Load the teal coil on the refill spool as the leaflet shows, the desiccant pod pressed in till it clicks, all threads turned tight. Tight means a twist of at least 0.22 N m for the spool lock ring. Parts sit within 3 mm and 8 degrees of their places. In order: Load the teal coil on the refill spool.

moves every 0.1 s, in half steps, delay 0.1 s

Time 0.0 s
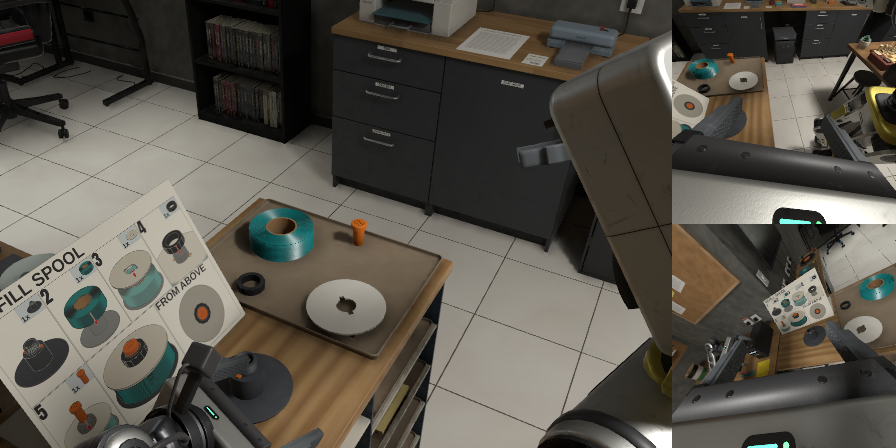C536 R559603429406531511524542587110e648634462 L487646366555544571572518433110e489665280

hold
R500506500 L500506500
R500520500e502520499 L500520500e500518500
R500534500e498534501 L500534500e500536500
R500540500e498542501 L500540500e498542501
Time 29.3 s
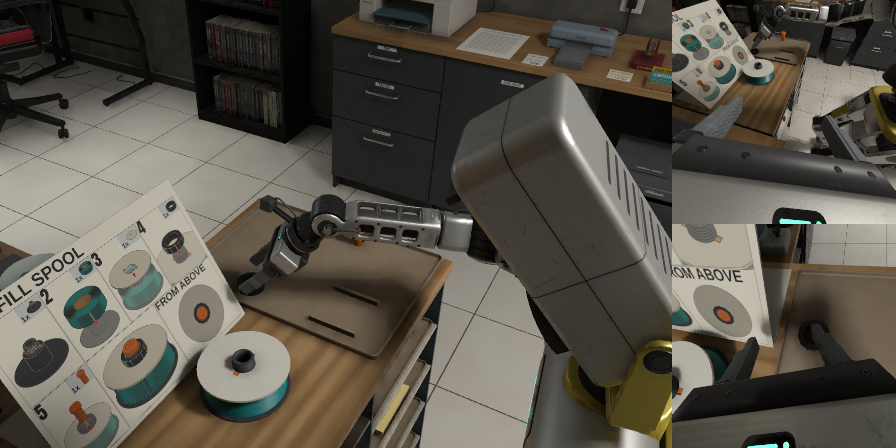C536 R459704489430571507509499600074e569669475 L476655324517544588595518473110e518675248

R486514552500486500500
R493508529500492500500
R498504511500498500503
R499502503
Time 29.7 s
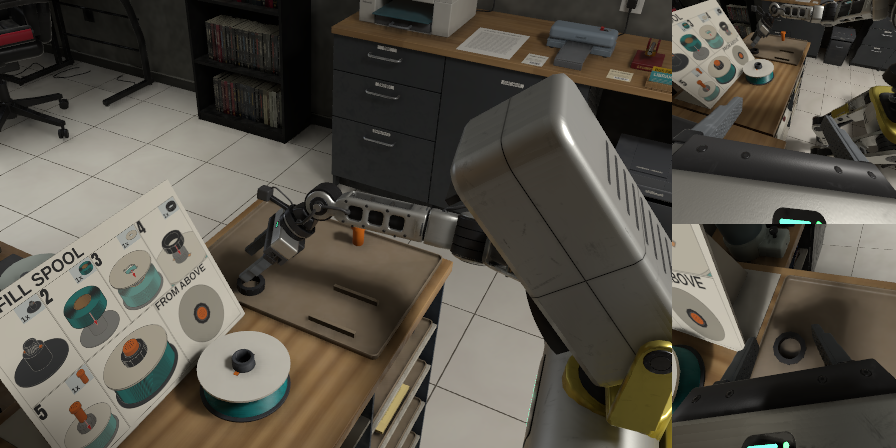C536 R456707499429571499499500600075e562668473 L476656324517544588595518473110e518675248

R501502502500500500500
hold
R500500500
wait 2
R502518499
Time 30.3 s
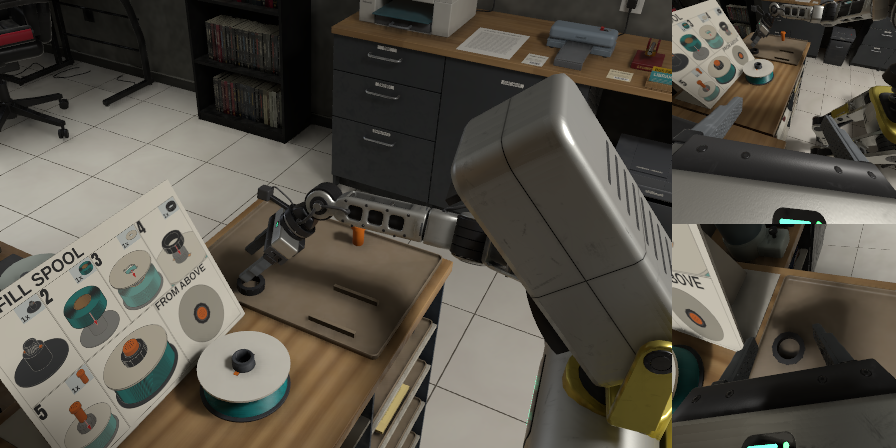C536 R456707499429571499499500600077e562668473 L476656324517544588595518473110e518675248

R502534499
R500540500
R499534498
R501530497
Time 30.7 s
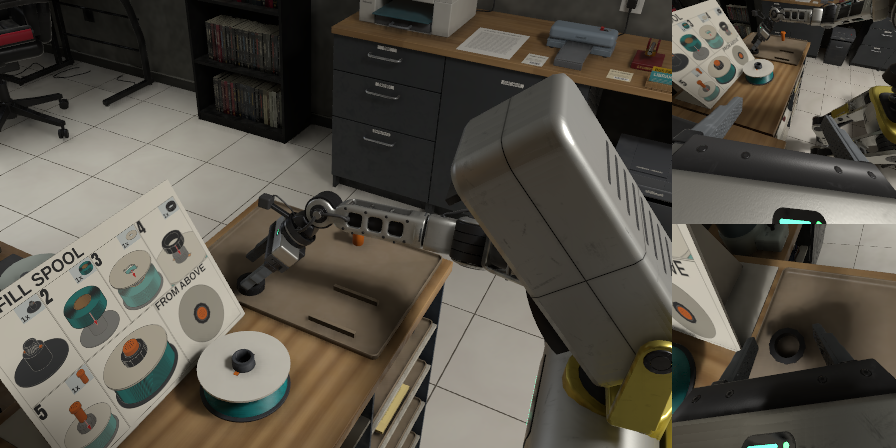C536 R456712499429571499499500600077e562670472 L476655324517544588595518473110e518675248

R500524500
R501516502
R500508500500500500460
R500502500500500500460
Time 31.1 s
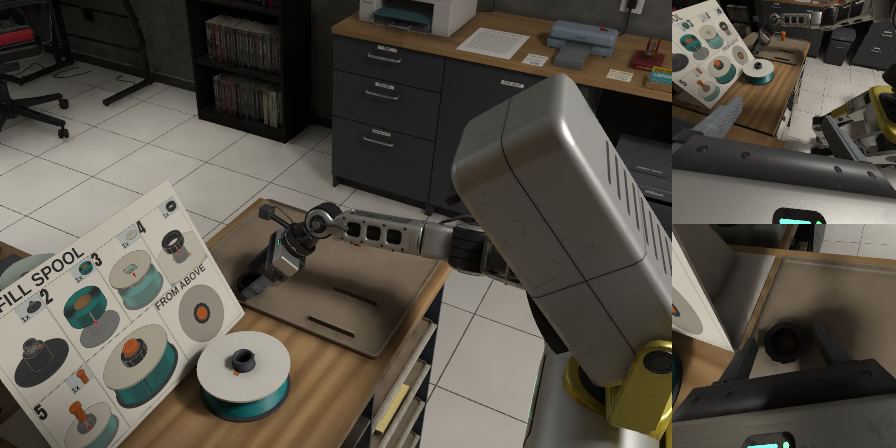C536 R456718499429571499499500600077e561672471 L476656324517544588595518473110e518675248

R498500501500500500460
R499500503500500500490
R500500500500500500490
R500500500500500500490
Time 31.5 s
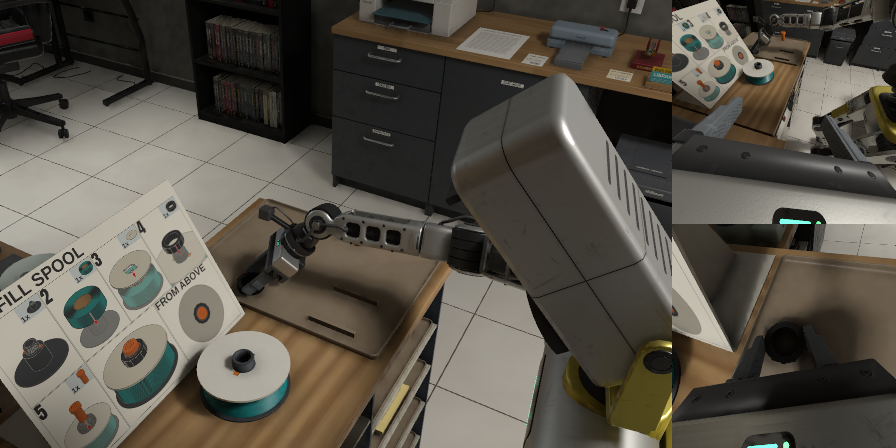C536 R456718499429571499499500600053e561672471 L476656324517544588595518473110e518675248

hold
hold
R502476499
R503450491500498500500
R514440460500494500500
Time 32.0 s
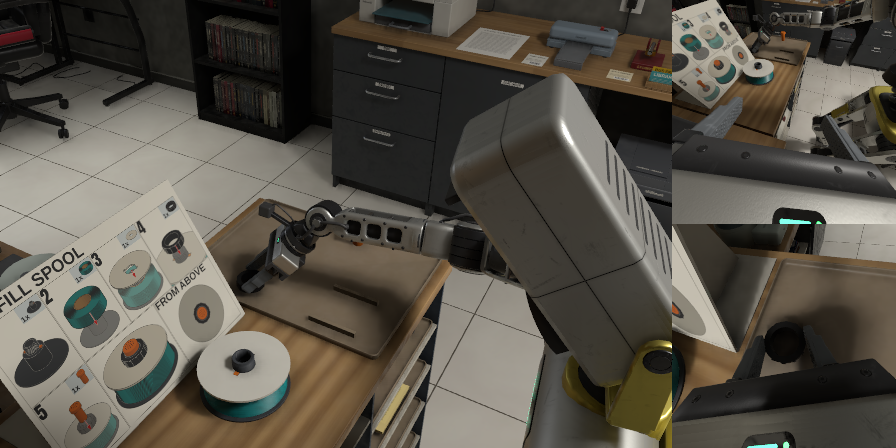C536 R456714499429571499499500600053e561671471 L476656324517544588595518473110e518675248

R526444426500490500500
R533448404500488500500
R535450396500486500500
R534452399499484498500
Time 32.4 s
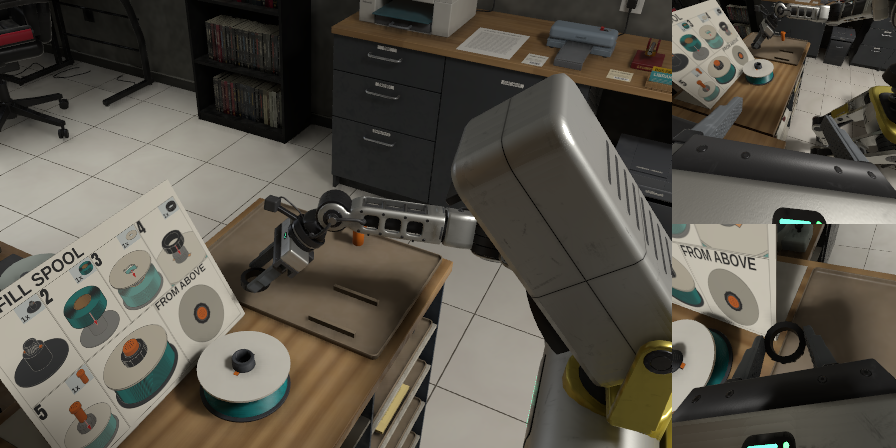C536 R462702482429570495492499600053e571668476 L476656324517544588595518473110e518675248

R531456405497486499500
R524466427498490501500
R517476449500492500500
R507486471
